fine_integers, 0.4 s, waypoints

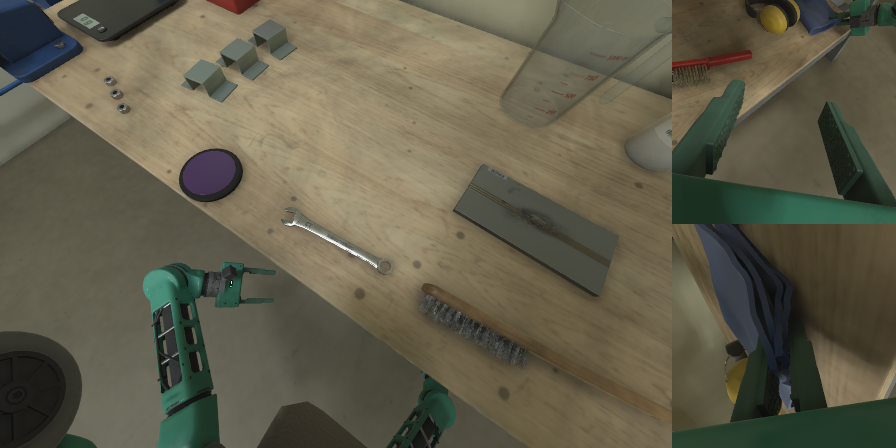R 382 -322 261, 79 13 -60, -59 -10 -80, 10. L 199 223 531, 49 -69 -53, -82 -57 0, 66. Base. Camera 247 31 1202, 30 20 -93, 55 -83 0
38212,-32240,26093,-17770,15025,-7535,1027,19912,22278,53112,21413,-11151,11871,6640,0,0,0

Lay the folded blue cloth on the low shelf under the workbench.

38047,-32308,26513,-17771,15025,-7532,2637,19912,22275,53114,21413,-11150,11871,6640,-1,-2,0
